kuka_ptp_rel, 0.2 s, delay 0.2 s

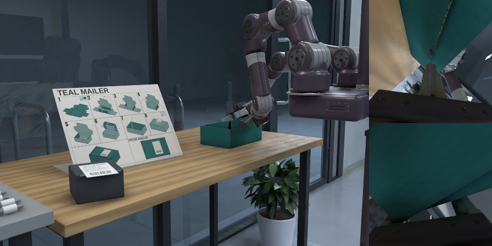R joints 11 78 11 61 -104 -88 55, 531 -58 875, -1 99 -16, -90 6 42, 74. L joints -15 24 62 108 -33 -77 -72, 376 -17 883, 58 -70 -43, 59 -1 81, 0. Torso joints 706. Base. Camera -424 1322 1102, 66 -74 -14, -75 -66 -1

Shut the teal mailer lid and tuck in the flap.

R: PTP_REL {A1 0.16, A2 -0.38, A3 0.79, A4 0.31, A5 0.28, A6 0.30, A7 -4.41}
R: GRIP(73.4)
L: PTP_REL {A1 11.18, A2 0.09, A3 -0.61, A4 0.14, A5 -10.21, A6 2.75, A7 -1.90}
